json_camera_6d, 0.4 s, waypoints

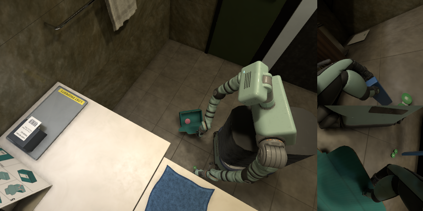R 342 243 1664, -38 -6 92, 14 98 12, 0, tips 12 34 104, 17 44 105, 4 45 105. L 314 541 1515, 3 22 97, 100 -8 -1, 10, tips 12 -27 104, 18 -49 105, 3 -50 105. Base. Camera 1757, -2 -49 -87
{"right": {"position": [0.342, 0.243, 1.664], "rotation": [0.915, -0.172, 0.365, 0.136, 0.983, 0.123], "gripper": 0.000, "thumb": [0.012, 0.034, 0.104], "index": [0.017, 0.044, 0.105], "middle": [0.004, 0.045, 0.105]}, "left": {"position": [0.314, 0.541, 1.515], "rotation": [-0.075, -0.972, 0.224, 0.997, -0.079, -0.008], "gripper": 0.010, "thumb": [0.012, -0.027, 0.104], "index": [0.018, -0.049, 0.105], "middle": [0.003, -0.050, 0.105]}, "base": [0.000, 0.000, 0.000]}

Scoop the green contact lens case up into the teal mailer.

{"right": {"position": [0.346, 0.277, 1.676], "rotation": [0.913, -0.190, 0.361, 0.131, 0.975, 0.182], "gripper": 0.000, "thumb": [0.016, 0.060, 0.090], "index": [0.016, 0.026, 0.096], "middle": [0.004, 0.038, 0.101]}, "left": {"position": [0.314, 0.541, 1.515], "rotation": [-0.075, -0.972, 0.224, 0.997, -0.079, -0.008], "gripper": 0.000, "thumb": [0.014, -0.049, 0.096], "index": [0.017, -0.034, 0.099], "middle": [0.004, -0.043, 0.102]}, "base": [0.000, 0.000, 0.000]}
